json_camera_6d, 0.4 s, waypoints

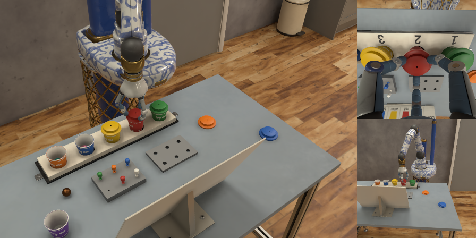R -151 -24 1306, -4 75 66, 99 -6 12, 49, tips 0 -32 146, 29 17 146, -28 16 146. Base. Camera 949, 4 -75 -66
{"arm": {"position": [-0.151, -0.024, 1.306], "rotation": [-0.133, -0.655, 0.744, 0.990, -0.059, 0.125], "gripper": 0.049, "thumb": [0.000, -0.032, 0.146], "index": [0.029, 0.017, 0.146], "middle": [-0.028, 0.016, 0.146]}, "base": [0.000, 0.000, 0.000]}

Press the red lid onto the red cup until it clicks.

{"arm": {"position": [-0.151, -0.017, 1.312], "rotation": [-0.133, -0.655, 0.744, 0.990, -0.059, 0.125], "gripper": 0.052, "thumb": [0.000, -0.033, 0.146], "index": [0.030, 0.018, 0.146], "middle": [-0.030, 0.017, 0.146]}, "base": [0.000, 0.000, 0.000]}
